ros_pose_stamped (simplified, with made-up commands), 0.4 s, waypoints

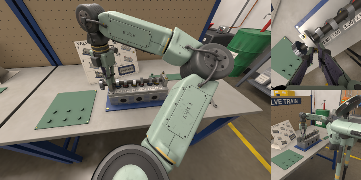R 608 77 174, 0 0 -100, -63 -78 0, 12. Base. Head -7 45. Camera 237 -10 459, 70 -9 -70, -12 -99 0
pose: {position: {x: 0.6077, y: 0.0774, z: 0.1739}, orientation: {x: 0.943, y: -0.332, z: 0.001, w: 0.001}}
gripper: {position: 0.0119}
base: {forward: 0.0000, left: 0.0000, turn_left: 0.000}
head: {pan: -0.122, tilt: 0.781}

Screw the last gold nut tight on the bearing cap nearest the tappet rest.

pose: {position: {x: 0.6077, y: 0.0774, z: 0.1739}, orientation: {x: 0.942, y: -0.335, z: 0.001, w: 0.001}}
gripper: {position: 0.0269}
base: {forward: -0.0002, left: -0.0004, turn_left: 0.000}
head: {pan: -0.121, tilt: 0.781}
